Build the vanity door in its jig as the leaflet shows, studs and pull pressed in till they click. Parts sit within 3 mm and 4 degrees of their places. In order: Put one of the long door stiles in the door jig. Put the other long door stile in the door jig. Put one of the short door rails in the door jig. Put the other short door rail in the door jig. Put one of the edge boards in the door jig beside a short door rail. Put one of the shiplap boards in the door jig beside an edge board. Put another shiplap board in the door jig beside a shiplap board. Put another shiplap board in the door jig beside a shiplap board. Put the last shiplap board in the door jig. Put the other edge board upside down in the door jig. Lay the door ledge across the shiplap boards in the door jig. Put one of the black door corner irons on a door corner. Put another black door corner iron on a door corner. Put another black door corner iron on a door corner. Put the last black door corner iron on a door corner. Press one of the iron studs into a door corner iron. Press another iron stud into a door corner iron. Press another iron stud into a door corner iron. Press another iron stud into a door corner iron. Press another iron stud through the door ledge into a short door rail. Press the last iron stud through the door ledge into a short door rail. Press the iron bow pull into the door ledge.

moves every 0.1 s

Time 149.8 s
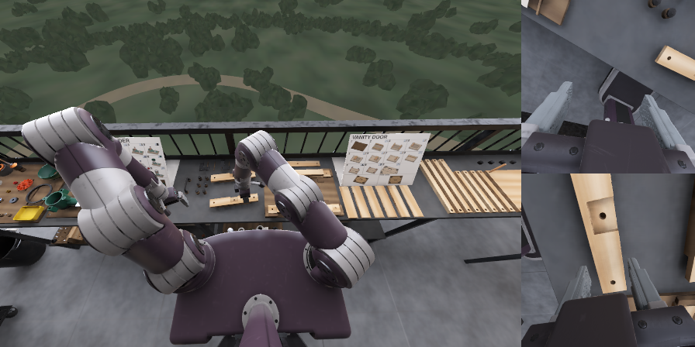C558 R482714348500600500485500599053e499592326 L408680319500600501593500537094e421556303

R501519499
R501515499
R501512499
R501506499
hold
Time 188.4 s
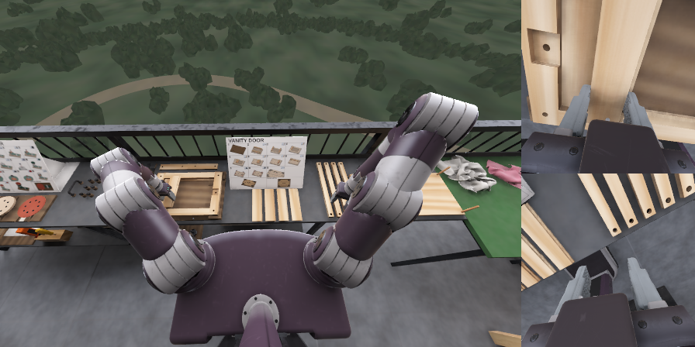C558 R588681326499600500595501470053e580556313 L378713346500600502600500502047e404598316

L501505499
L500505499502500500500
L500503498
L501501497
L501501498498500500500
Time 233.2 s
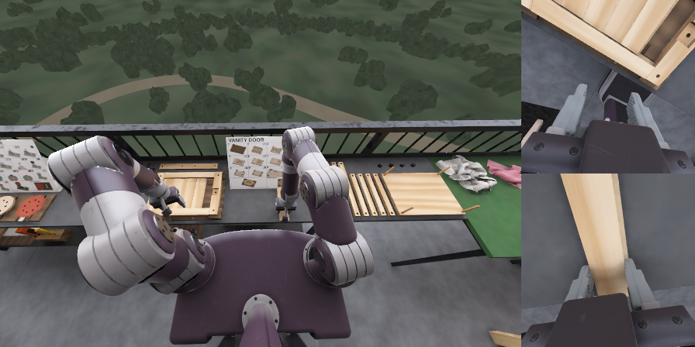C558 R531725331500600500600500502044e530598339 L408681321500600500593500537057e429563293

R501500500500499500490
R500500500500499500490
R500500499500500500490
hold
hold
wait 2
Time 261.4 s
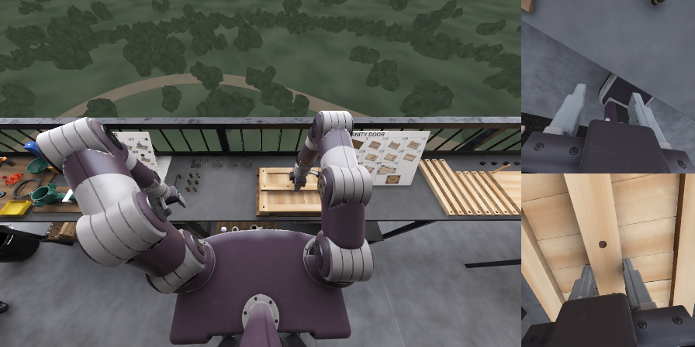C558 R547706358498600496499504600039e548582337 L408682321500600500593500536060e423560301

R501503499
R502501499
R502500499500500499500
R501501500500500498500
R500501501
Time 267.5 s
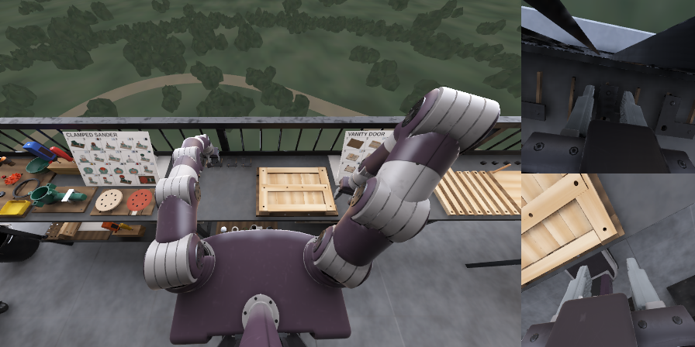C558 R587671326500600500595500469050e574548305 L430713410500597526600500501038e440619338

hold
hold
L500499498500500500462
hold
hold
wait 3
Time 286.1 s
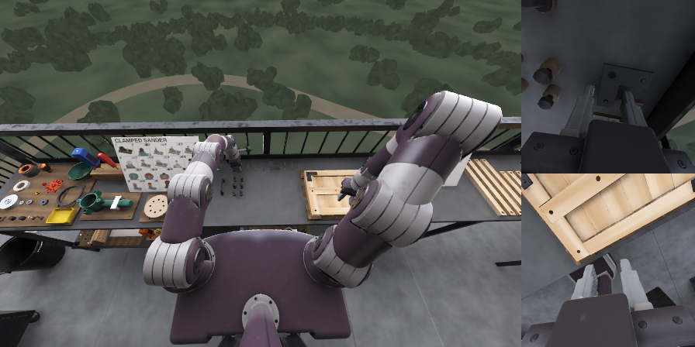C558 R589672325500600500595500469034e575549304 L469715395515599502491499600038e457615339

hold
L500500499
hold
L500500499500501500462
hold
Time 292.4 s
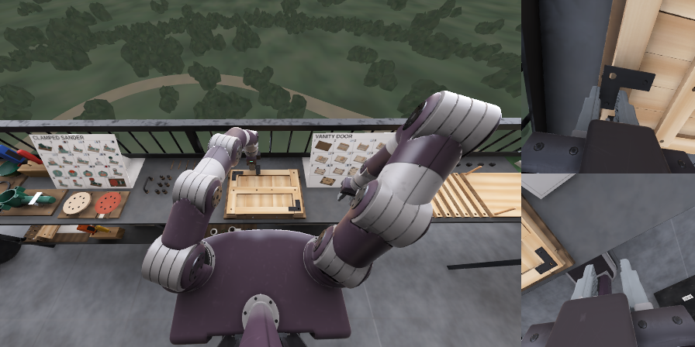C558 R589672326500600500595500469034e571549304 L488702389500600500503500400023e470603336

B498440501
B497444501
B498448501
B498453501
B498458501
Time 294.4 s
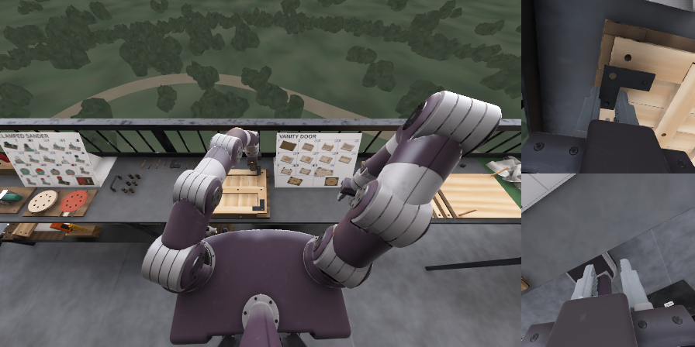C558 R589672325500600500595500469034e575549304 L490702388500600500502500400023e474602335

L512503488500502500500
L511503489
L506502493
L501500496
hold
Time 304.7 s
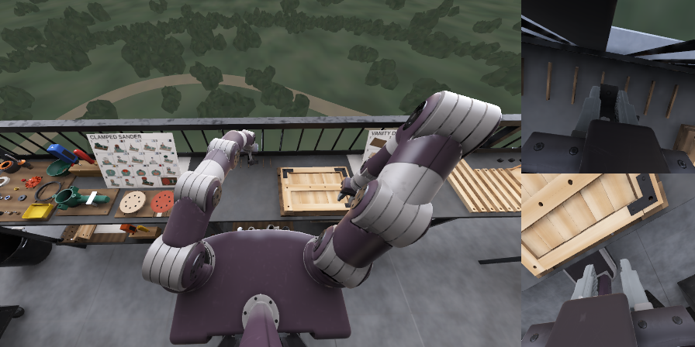C558 R589672325500600500595500469034e575549304 L486702406499596527600500502023e471608336

L533487455
L538496448
L540499446
L540500446
L540500446499500500500
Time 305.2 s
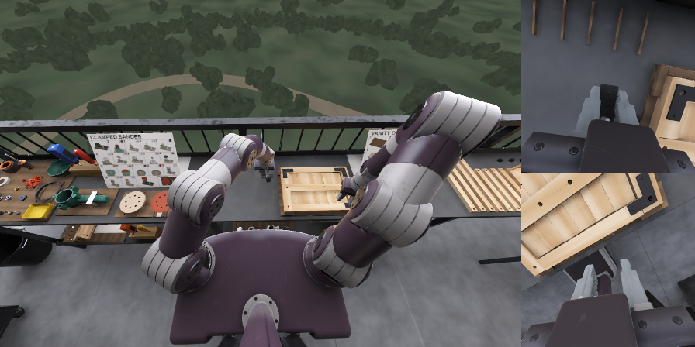C558 R589672325500600500595500469034e574549304 L507700379499596527600500502023e485593325

L539500446
L539500447
L540500447
L539500447499500500500
L534501453
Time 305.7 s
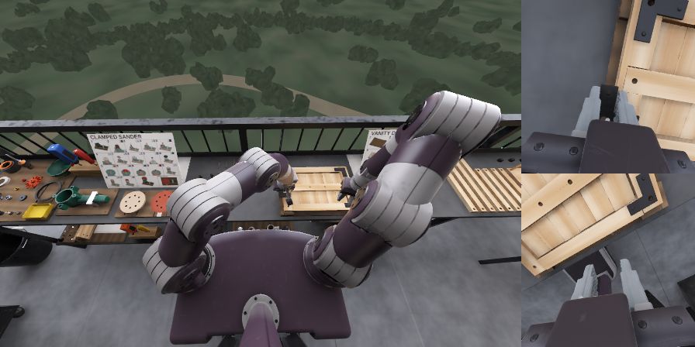C558 R589672326500600500595500469034e574549305 L528700352499596527600501502023e499589309

L528502461
L519505474
L510507486
L503505494
hold
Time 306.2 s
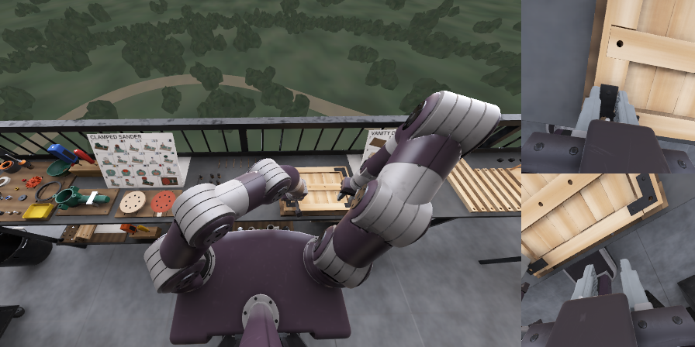C558 R589672326500600500595500469034e574549305 L536703342499597526600501502023e505591302

hold
L500499498
L500500498
L500504498
L500507498500501499500
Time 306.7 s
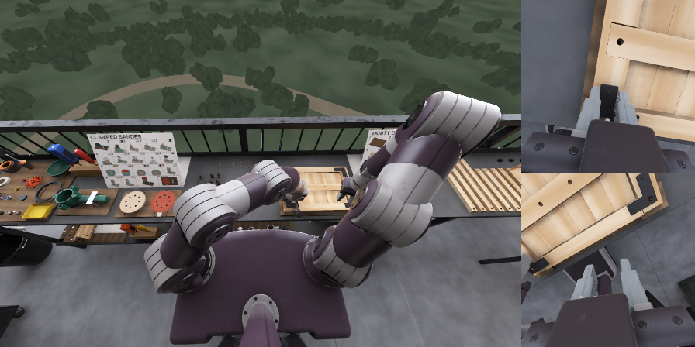C558 R589672326500600500595500469034e574549305 L536705342499597526600500502023e505592302

L499506498
L499505498
L499502499
L499500499500500499511
hold
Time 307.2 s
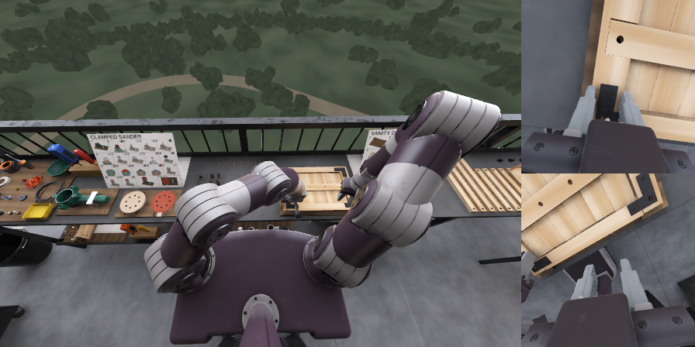C558 R589672326500600500595500469034e574549305 L536707342501597526600499501034e505594303

hold
hold
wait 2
R492500501500499500493 L499492499
R483502504501497500500 L497483499
R470504508502495500500 L488476498500499501500
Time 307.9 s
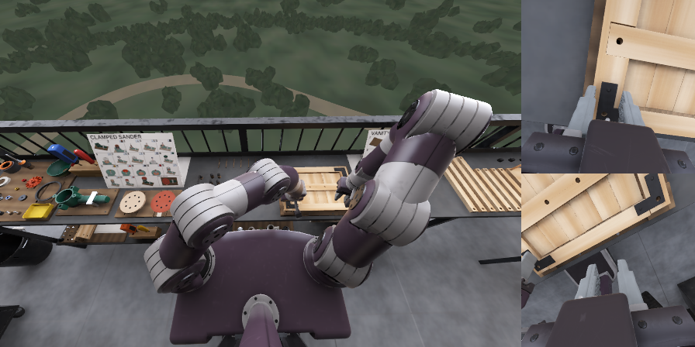C558 R584673327500600501596500472027e572550306 L535702342500597526600499502034e504591302

R459505511502492500500 L475473495
R448507515503489500500 L458476493499498501500
R440508517504486501500 L443483491497496502500
R437508518504483502500 L437487489496495502500
R436508519504481502500 L435487489496494502500
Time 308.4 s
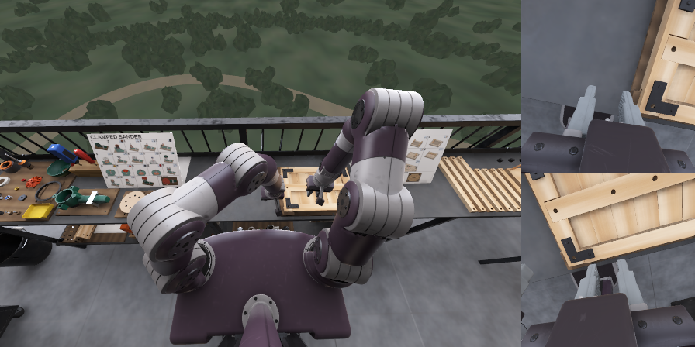C558 R555679336499600506600501497027e556553314 L509692337498598522600501507034e491576301

R436507520504480503500 L435487488496494502500
R436506520504479504500 L435488488495494502500
R435506521505478504500 L435488488495493502500
R434507521505478504500 L436487488495493501500
R434507520505477504500 L436487488494493501500
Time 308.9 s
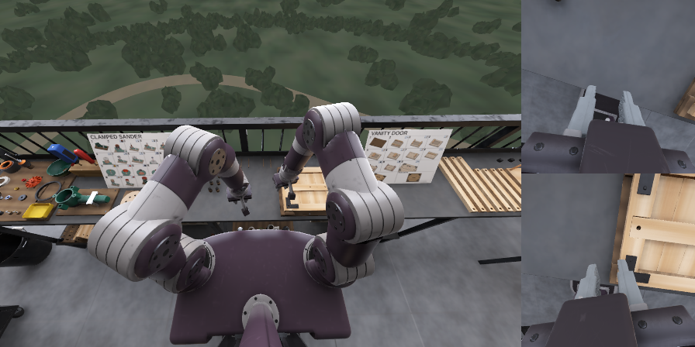C558 R521684346491599512593504536027e535561316 L475685331495599513598503519034e471564302

R435507519505477504500 L437488489494493501500
R436507519505477505500 L437488489495493500500
R435507519505478505500 L437487488495493500500
R435507518505478504500 L437486489496494499500
R437507518505479504500 L439487490497494499500
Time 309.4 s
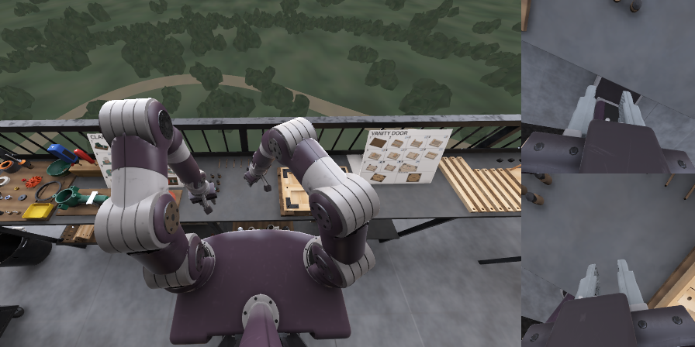C558 R487689356480597514570505571027e518572317 L441679325497600504595502530034e448554309

R446506516505483503500 L448489492497495500500
R457504512504487503500 L458490494498497500500
R463504510503489503500 L463490495499497500500
R458505512504488503500 L463490495499497500500
R447506516504487503500 L459489495499497499500
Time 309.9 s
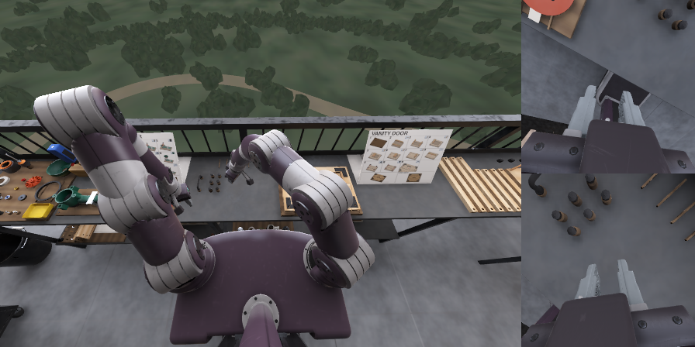C558 R462693363473595514550502586027e507584319 L418675321499600501593501536034e428550308

R445507516503487503500 L464490496499498498500
R450507514503489503500 L474494496
R463504510503493503500 L486497498
R477502507502496502500 L496498499
R488500504
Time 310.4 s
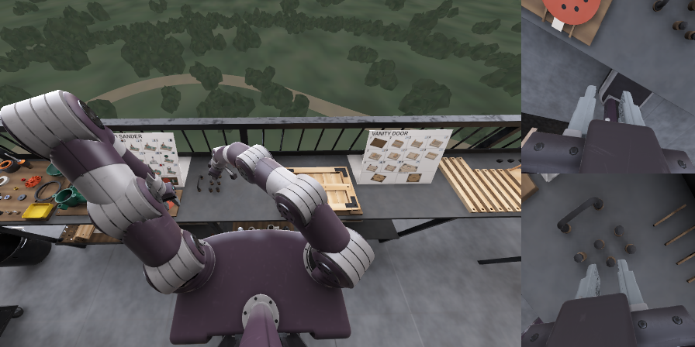C558 R442697369469594512537500593027e498600321 L409672320500600500593500537034e422549303

hold
hold
R500499500
hold
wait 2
R502499499
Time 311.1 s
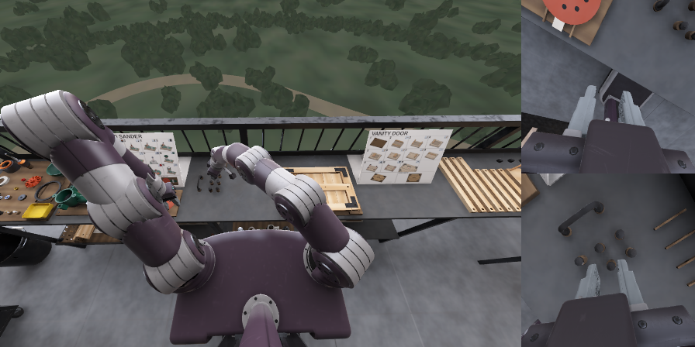C558 R441697370468594513537500593027e497601321 L409672320500600500593500537034e422549303

L502499499
R502499499 L503499499
hold
hold
R501499499
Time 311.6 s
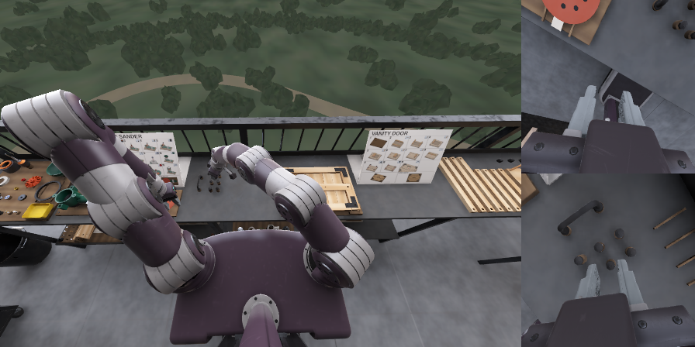C558 R442697370468594513537500593027e497601321 L409672320500600500593500537034e422549303

R501504499
R500510500
R499517500
R499521500
R500519500
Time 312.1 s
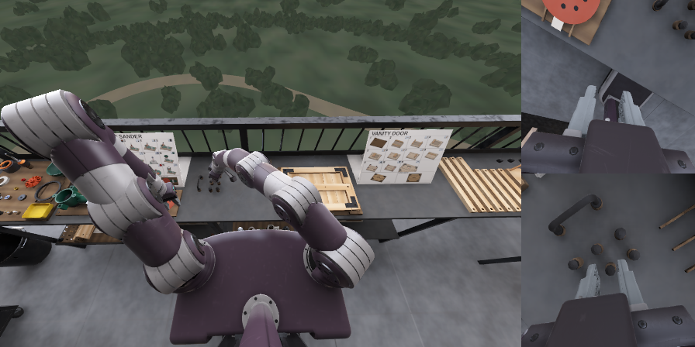C558 R441705370469594512537500593027e497608322 L409672320500600500593500537034e422549303

R500515500
R501512499
R501510499
hold
R501501499
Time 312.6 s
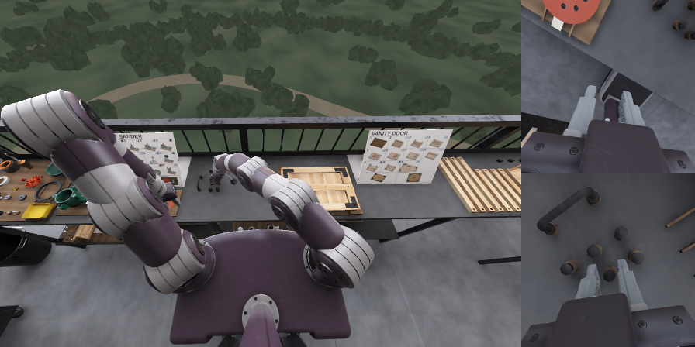C558 R441711370468594513537500593027e496614322 L409672320500600500593500537034e422549303

R501499499
hold
R501498499500500500473
hold
hold
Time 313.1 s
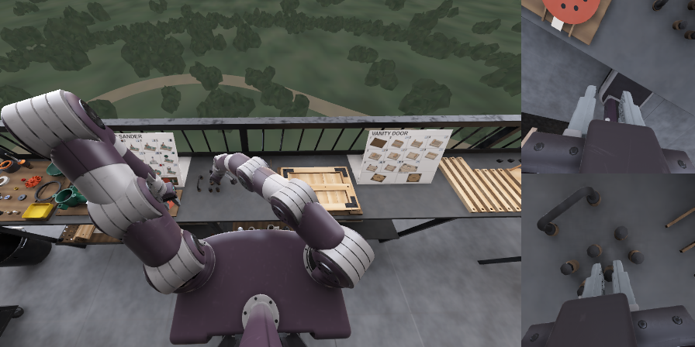C558 R441711370468594513537500593015e496614322 L409672320500600500593500537034e422549303

hold
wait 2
R501491499
R502481499
R504469499
R511462499499501500500
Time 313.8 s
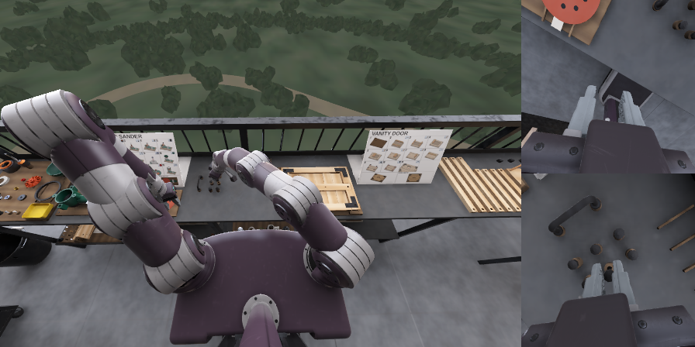C558 R442701371468594513538500593015e497607321 L409672320500600500593500537034e422549303

R532468503499505500500
R555480506500510499500
R568490507500514499500
R571494508499517499500
R572496508499519499500
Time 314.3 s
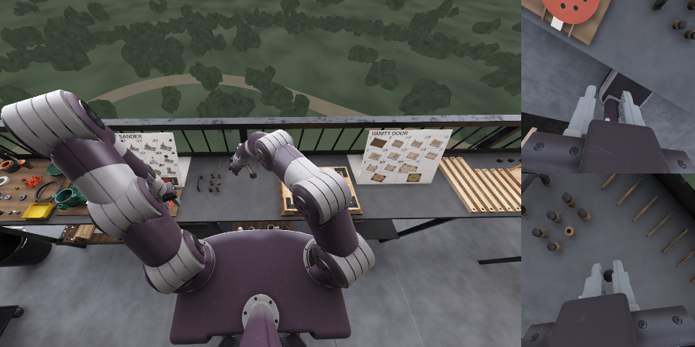C558 R472693375471594520559501581015e511588323 L409672320500600500593500537034e422549303

R571497507499520499500
R571497507499521500500
R572497507499523500500
R573497507499523500500
R573496507499523499500
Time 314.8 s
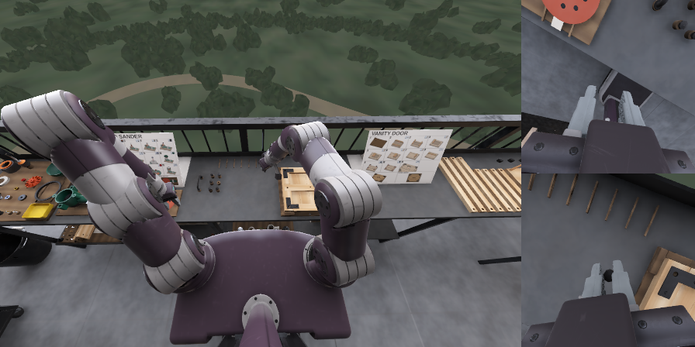C558 R510691379480594528586503551015e530580324 L409672320500600500593500537034e422549303

R572496507499523499500
R572497506500523499500
R572497506500522499500
R572497506500521499500
R573498505500520499500
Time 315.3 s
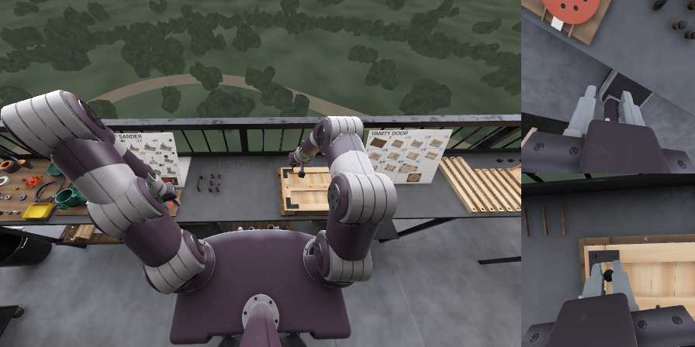C558 R547689384493594533599503513015e548577326 L409672320500600500593500537034e422549303

R572498506500518498500
R573499506500515497500
R572502505500514497500 L500499499
R571505505500515498500
R571507505500517499500
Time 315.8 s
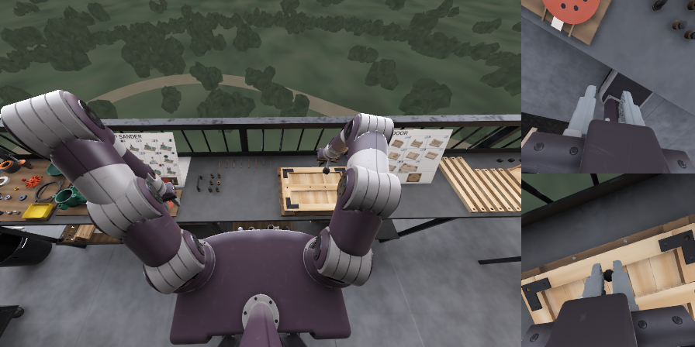C558 R585690388505594533599500484015e567579329 L409672320500600500593500537034e421549303

R571509505501520499500
R569510505501521500500
R562510504501519500500
R553510503501515499500
R535510501501508499500
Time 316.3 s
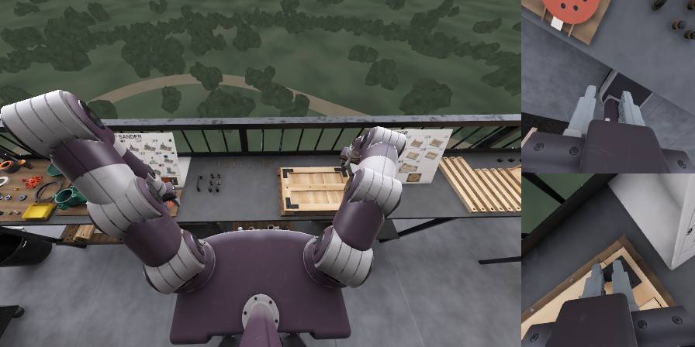C558 R617696391514594530589501454015e583591330 L408672320500600500593500537034e421549303

R519510500501504499500
R508506500
hold
hold
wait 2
R499499499
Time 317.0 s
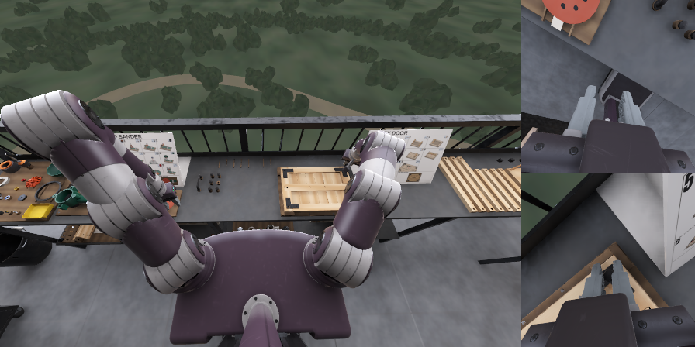C558 R620698391516594531588501452015e586595330 L409672320500600500593500537034e421549303

R498499499
hold
hold
hold
R500502497499500499500
R499505495498500499500
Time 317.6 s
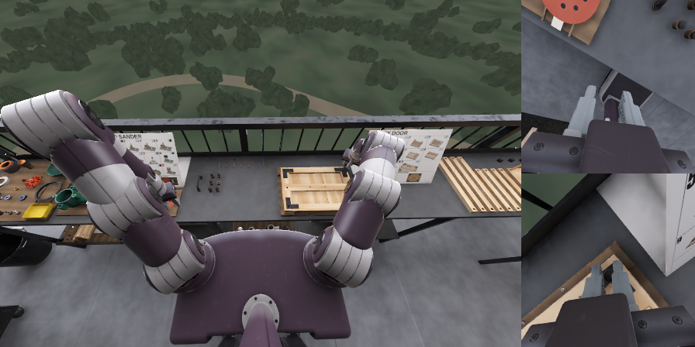C558 R620699391516594530588500452015e586596331 L409672320500600500593500537034e421549303

R499506495
R500505497
R501503499
R501501499
hold
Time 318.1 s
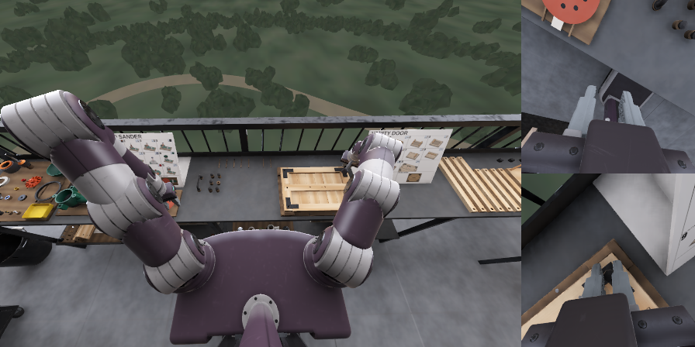C558 R620702390517594529588499452015e586598331 L409672320500600500593500537034e421549303

hold
R500504499
R500509499
R500511499
R499510499
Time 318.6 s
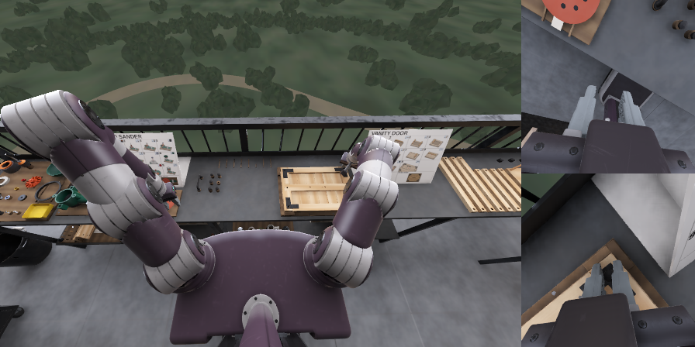C558 R620705390517594529588499452015e586601331 L409672320500600500593500537034e421549303

R500506499
R500503499
hold
hold
R500505499
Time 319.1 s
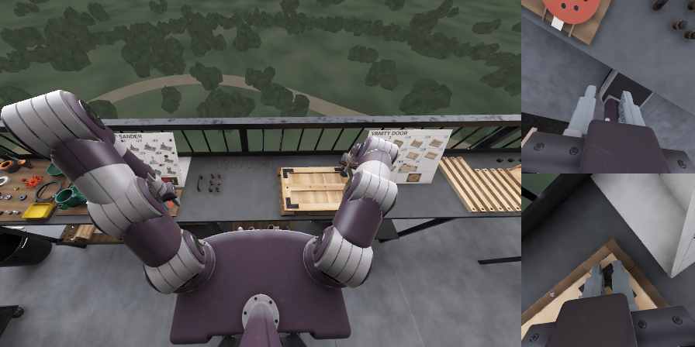C558 R620706390517594529588499452015e586602332 L409672320500600500593500537034e422549304

R500508499
R500510499
R500511499
hold
hold
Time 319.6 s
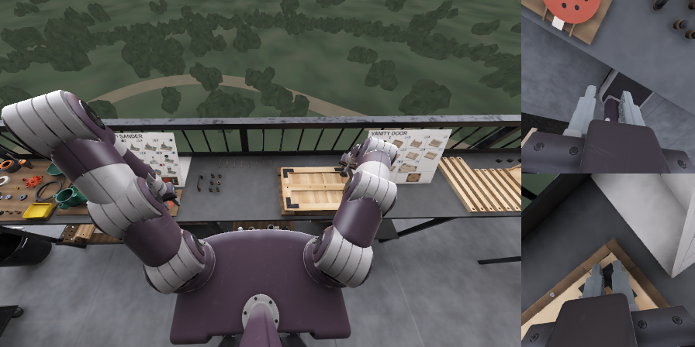C558 R621706391517594530588499452015e587603333 L409672321500600500593500537034e422549305

R500507499499500500500
R500503499
R500498499
R500495499
R500494499
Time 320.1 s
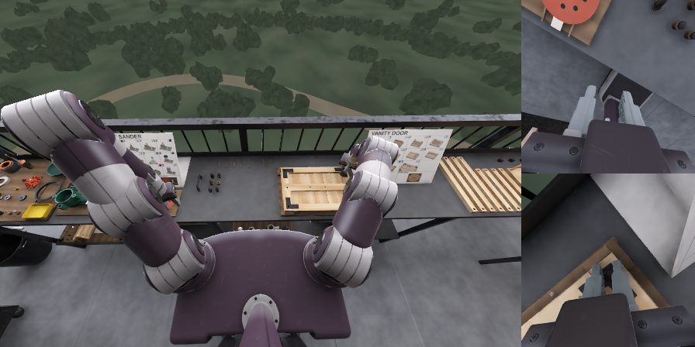C558 R620706389517594528588499452015e586601331 L408672320500600500593500537034e421549303

hold
hold
hold
hold
R500499499
R500501499
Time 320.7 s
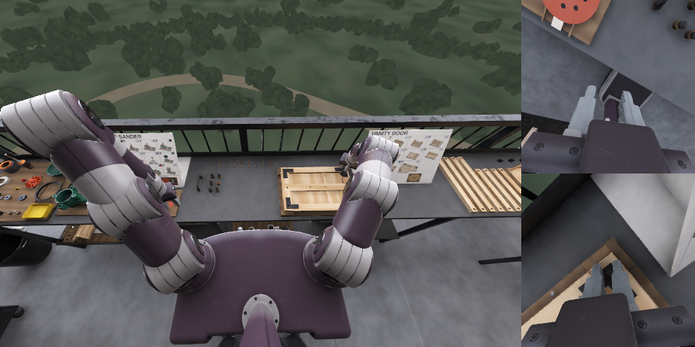C558 R620706389517594529588499452015e586601331 L409672320500600500593500537034e421549303

hold
R500499499500500500512
hold
R500499499
hold
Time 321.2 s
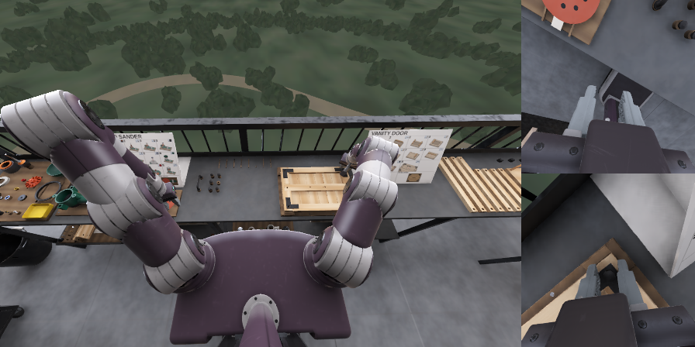C558 R620706390517594529588499452027e586601331 L409672320500600500593500537034e421549303

hold
hold
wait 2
R499499498
hold
hold
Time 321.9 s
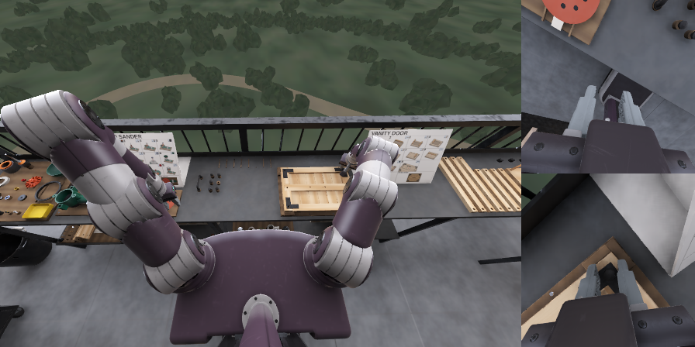C558 R620706389517594529588499452027e586601331 L409672320500600500593500537034e421549303

hold
R500491499
R497483499500499500500
R482481495499496500500
R463484491498491500500
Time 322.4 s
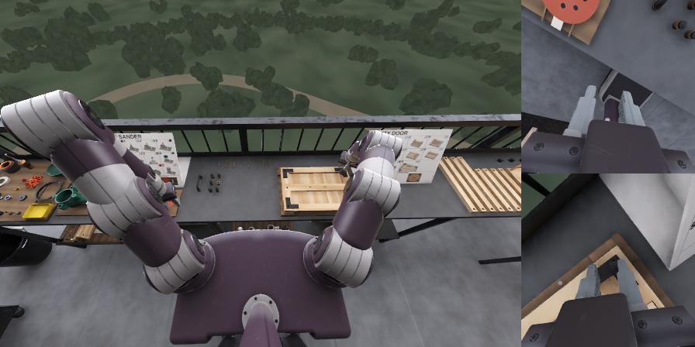C558 R614700388516595529590498456027e584595331 L408672320500600500593500537034e421549303

R446490488497486500500
R435496485495481499500
R431500484494477499500
R430500483493474499500
R429500483492471499500e464486507 Le500499500
